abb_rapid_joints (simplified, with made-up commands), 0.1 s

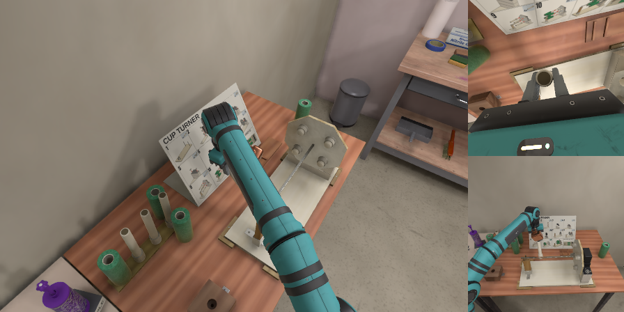R joints 48 19 66 -8 94 148, 558 -607 199, -10 -9 -99, -29 -95 11, 26. Base. Camera 373 -38 948, 19 -63 -76, -95 -31 2
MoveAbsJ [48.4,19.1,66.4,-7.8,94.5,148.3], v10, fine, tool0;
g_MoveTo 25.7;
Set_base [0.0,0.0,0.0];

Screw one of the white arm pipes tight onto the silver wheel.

MoveAbsJ [46.4,16.8,71.9,-19.8,91.2,128.5], v500, fine, tool0;
g_MoveTo 0.0;
Set_base [0.0,0.1,0.0];
